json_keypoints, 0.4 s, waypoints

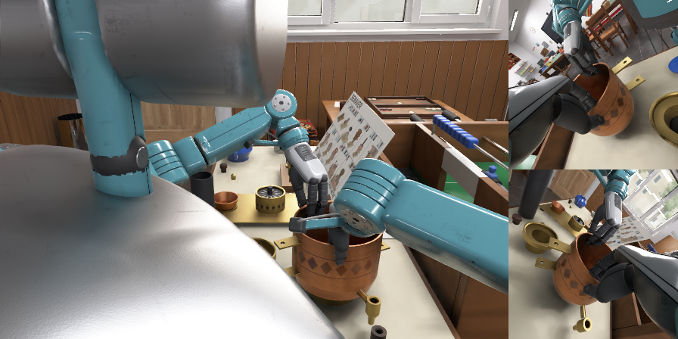R 509 47 138, 11 9 -99, 79 60 14, 0, tips 15 40 124, 23 55 125, 6 55 125. L 589 171 136, -3 -13 -99, 22 97 -14, 0, tips 17 -38 124, 24 -52 125, 8 -52 125. Base. Camera 29 -243 529, 64 65 -40, 71 -70 -1
{"right": {"points": [495.8, 36.2, 256.4, 501.1, 40.7, 136.2, 516.8, 52.7, 139.0], "thumb": [14.9, 40.4, 123.6], "index": [23.3, 55.0, 125.1], "middle": [6.3, 54.7, 124.7]}, "left": {"points": [593.0, 186.4, 255.2, 591.7, 180.2, 134.9, 587.2, 160.9, 137.6], "thumb": [16.6, -38.5, 123.8], "index": [23.9, -52.4, 125.4], "middle": [7.8, -51.8, 125.1]}, "base": [0.0, 0.0, 0.000]}

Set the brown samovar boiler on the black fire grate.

{"right": {"points": [496.7, 36.3, 256.8, 498.7, 38.6, 136.0, 520.4, 55.2, 139.8], "thumb": [15.1, 35.2, 123.9], "index": [23.5, 60.6, 125.1], "middle": [6.5, 59.9, 124.9]}, "left": {"points": [594.0, 186.2, 254.4, 593.1, 183.8, 133.7, 587.0, 157.4, 137.4], "thumb": [16.3, -32.9, 124.0], "index": [24.0, -58.3, 125.5], "middle": [7.5, -58.0, 125.5]}}
